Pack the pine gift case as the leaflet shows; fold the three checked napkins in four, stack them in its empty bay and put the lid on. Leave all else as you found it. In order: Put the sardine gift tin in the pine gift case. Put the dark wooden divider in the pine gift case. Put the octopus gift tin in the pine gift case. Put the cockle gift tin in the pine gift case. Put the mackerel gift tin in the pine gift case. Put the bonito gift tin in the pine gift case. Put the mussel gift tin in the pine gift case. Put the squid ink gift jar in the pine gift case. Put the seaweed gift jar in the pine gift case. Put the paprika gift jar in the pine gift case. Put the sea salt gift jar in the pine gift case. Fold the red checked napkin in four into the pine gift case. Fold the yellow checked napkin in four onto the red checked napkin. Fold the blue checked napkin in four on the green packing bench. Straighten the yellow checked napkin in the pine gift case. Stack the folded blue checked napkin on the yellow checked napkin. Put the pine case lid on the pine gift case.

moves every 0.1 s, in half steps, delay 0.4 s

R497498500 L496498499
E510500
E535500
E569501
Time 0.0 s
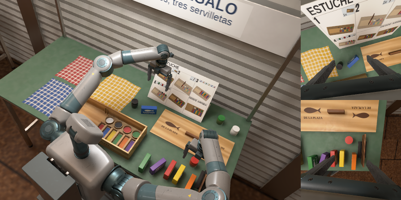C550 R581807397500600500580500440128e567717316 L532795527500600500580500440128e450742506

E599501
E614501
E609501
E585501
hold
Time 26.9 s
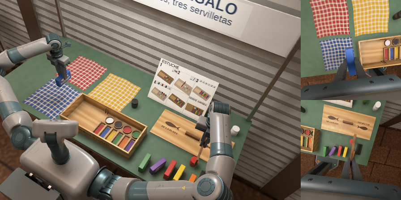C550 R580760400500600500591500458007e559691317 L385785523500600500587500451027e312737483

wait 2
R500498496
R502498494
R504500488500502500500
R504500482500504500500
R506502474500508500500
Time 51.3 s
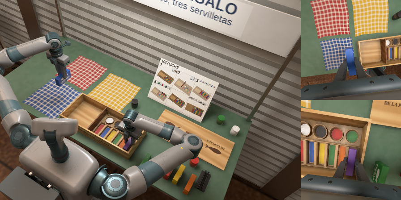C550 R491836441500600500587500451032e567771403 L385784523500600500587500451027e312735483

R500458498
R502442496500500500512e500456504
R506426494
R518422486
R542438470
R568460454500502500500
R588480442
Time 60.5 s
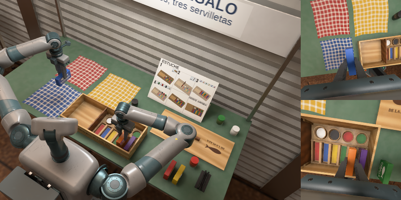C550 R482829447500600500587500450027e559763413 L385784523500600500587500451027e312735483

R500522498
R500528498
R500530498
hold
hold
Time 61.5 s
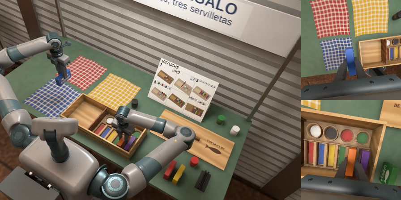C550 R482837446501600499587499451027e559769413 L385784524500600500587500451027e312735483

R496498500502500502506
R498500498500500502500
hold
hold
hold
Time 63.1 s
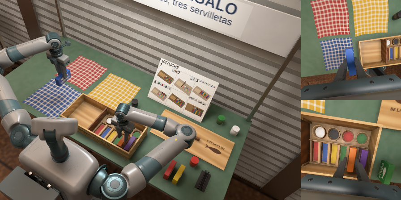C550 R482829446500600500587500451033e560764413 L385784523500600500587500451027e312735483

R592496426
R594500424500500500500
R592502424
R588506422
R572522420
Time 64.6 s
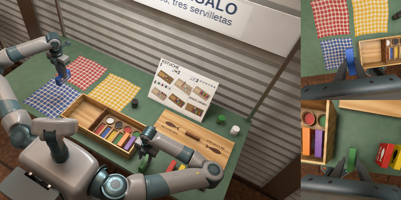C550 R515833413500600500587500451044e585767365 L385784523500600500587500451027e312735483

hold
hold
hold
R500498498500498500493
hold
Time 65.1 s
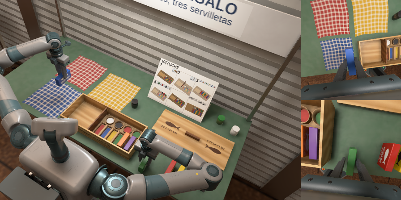C550 R515838413500600500587500451044e584770364 L385784523500600500587500451027e312735483

R500498498500500500493
hold
R500498498500500500493
hold
R498498498502500500493
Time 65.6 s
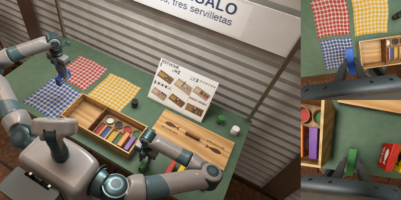C550 R515839413500600500588500452037e584770364 L385784523500600500587500451027e312735483

hold
hold
R500500498
hold
hold
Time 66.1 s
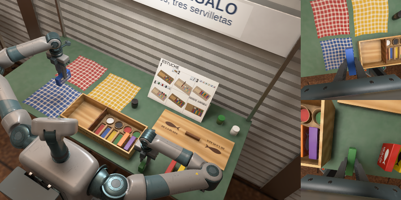C550 R515838413500600500588500452027e584770364 L385784523500600500587500451027e312735483

R500500498500500500500
R500498498
R502490500
R502478502
R504456504
R506438508
R508414512
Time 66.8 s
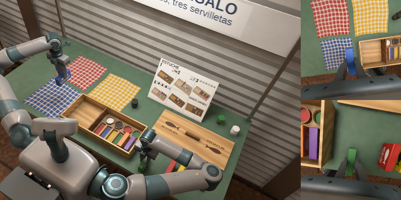C550 R515838413500600500587500451027e584770364 L385784523500600500587500451027e312735483

R506398518
R490396528
R470406542
R442436556e468456602
R420466568e452470628
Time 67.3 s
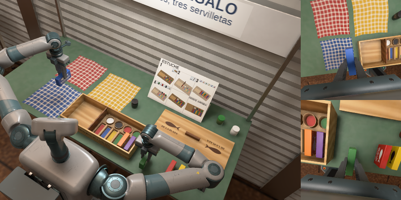C550 R516828415500600500587500452027e585765365 L385784523500600500587500451027e312735483

R406488572e442480636
R400496574e438492632
R400498574e428496628
R398498574e426498620
R398498574
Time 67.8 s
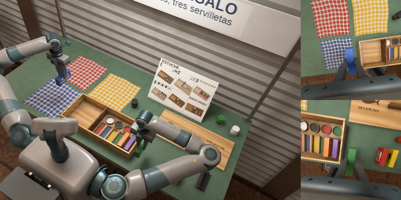C550 R507813425500600500587500451027e580754380 L385784523500600500587500451027e312734483

R400498572
R408500568
R418506560502502502500
R440526542
R464546524
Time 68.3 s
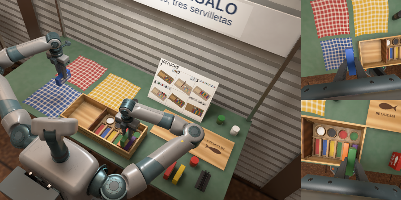C550 R486813441500600499587499452027e565752406 L385784523500600500587500451027e312735483

R484562508
R496564502
R500554498
R500540498
R500522496
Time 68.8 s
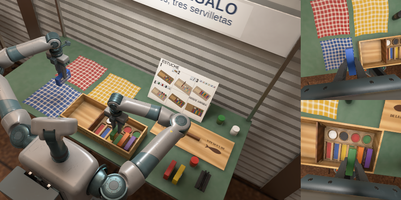C550 R472818451500600500587500451027e552754421 L385784523500600500587500451027e312735483

hold
hold
hold
hold
R500498498
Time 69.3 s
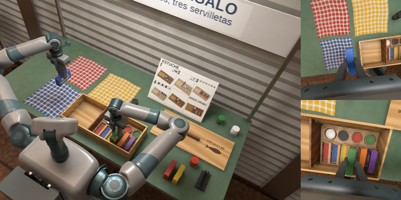C550 R472828452500600500587500451027e551762421 L385784523500600500587500451027e312735483

hold
R504502496
R506508496
R506514496
R504518496
R502518496
R502520498
R500520498
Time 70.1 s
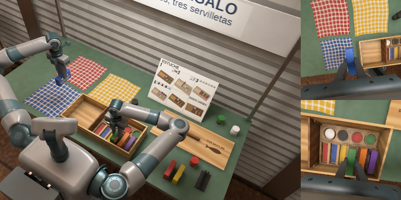C550 R472829452500600500587500451027e552762421 L385784523500600500587500451027e312735483

R500520498
R500518496
R502516496
R502510496
hold
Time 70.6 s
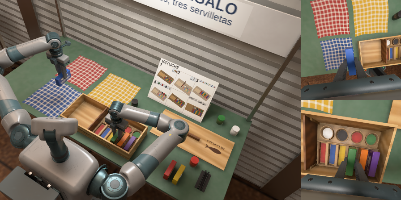C550 R472834452500600500587500451027e552765421 L385784523500600500587500451027e312735483

R500500498
hold
hold
R500500498500500500510
R500500498500500500506
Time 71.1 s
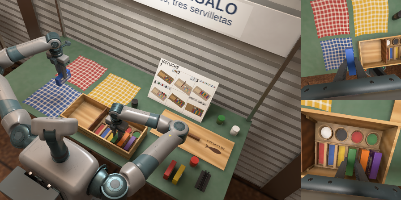C550 R473836451500600500587500451027e552768420 L385784523500600500587500451027e312735483

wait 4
R502488496
R502476496
R500456496
R500442496
R500426498
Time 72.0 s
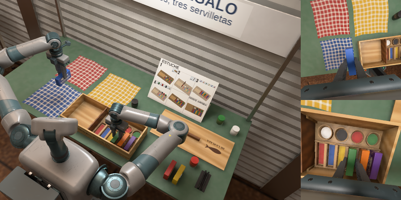C550 R472837452500600500587500451033e552768420 L385784523500600500587500451027e312735483

R502418496500500500511
R508416492
R520420486e516442484
R546442470
R572464456
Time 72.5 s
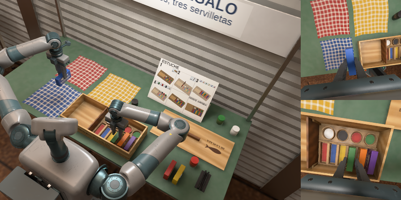C550 R472828451500600500587500451033e552763421 L385784523500600500587500451027e312735483

R592486442
R602496436500502500500
R606500432
R606502432
R606502432
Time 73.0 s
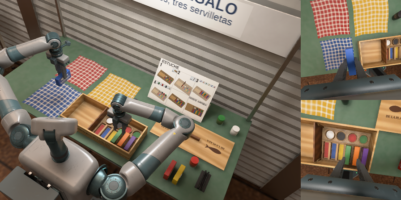C550 R478814448500600500587500451044e557753416 L385784523500600500587500451027e312735483

R606502434498502498500
R606502434
R606502434
R606502432
R606500432
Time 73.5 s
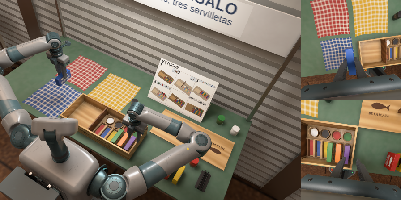C550 R500814435499600501587501450044e574754393 L385784523500600500587500451027e312735483

R606500432500502500500
R606500434e520500360
R606502434
R606502434500502498500
R606502434
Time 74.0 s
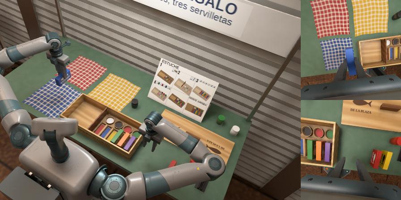C550 R519815424500600500586500449044e585756366 L385784523500600500587500451027e312735483

R604504434
R604508434
R598518438500502498500
R578540450
R554564464
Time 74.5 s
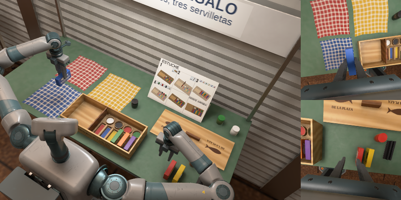C550 R544815410500600500586501448044e588757337 L385784523500600500587500451027e312735483

R530574480
R516572490
R506566496
R502562496
R500550498
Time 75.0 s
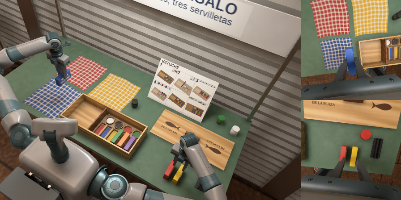C550 R561820399500600500585500448044e585759317 L385784523500600500587500451027e312735483

R498538498
R498522498
R498510498
hold
hold
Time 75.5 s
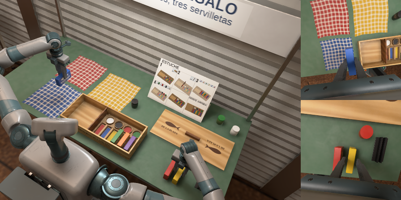C550 R564834398500600500585500447044e584762315 L385784523500600500587500451027e312735483

R500498498500500500493
hold
R500498498500500500493
hold
R498498500500500500493
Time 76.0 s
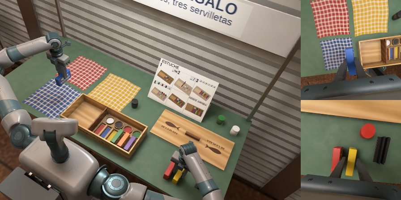C550 R564838397500600500585500447044e584763315 L385784523500600500587500451027e312735483

hold
R498498500500500500493
hold
hold
R500498498
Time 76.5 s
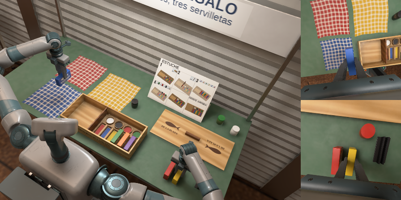C550 R564838397500600500585500447027e584763315 L385784523500600500587500451027e312735483

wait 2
R500488498
R500478498
R498456498
R498438498e502480502
R498414498e502474502
R496398500e504472508
R478396510e504476526
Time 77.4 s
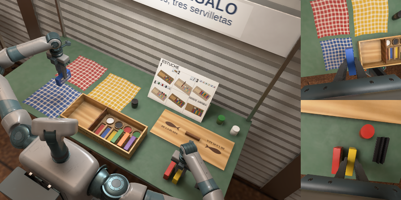C550 R564837398500600500585500447027e584763315 L385784523500600500587500451027e312735483

R456408524e512480550
R428436540e516480578
R410466552
R398486560500498500500
R392496562
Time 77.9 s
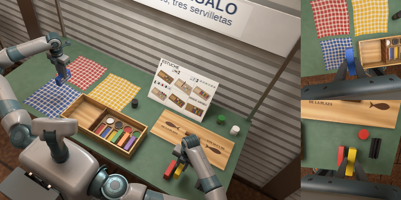C550 R562819398500600500585500447027e585758315 L385784523500600500587500451027e312735483

R392496562
R392498560500498502500
R392498560
R392498562
R392498562e474490642
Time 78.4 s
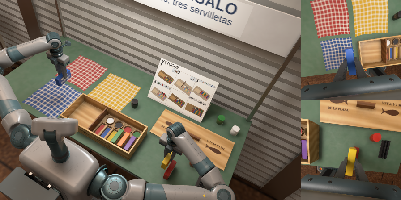C550 R546813408501600500585499448027e587756335 L385784523500600500587500451027e312735483

R392498562
R392498560502498502500
R390498560
R392498560
R392498562
